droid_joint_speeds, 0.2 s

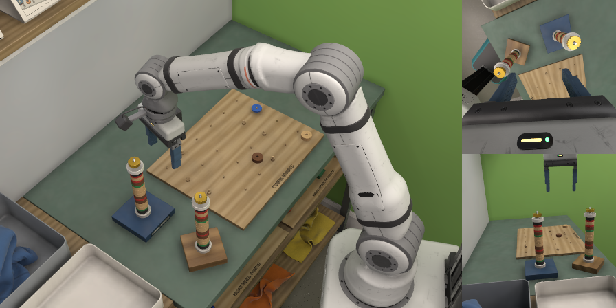R joints 15 21 96 1 62 114, 571 -135 1116, 1 1 -100, 78 -63 1, 80. Torso joints 546. Base. Camera 242 740 2175, 13 -64 -76, -98 -20 0

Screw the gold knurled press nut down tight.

done
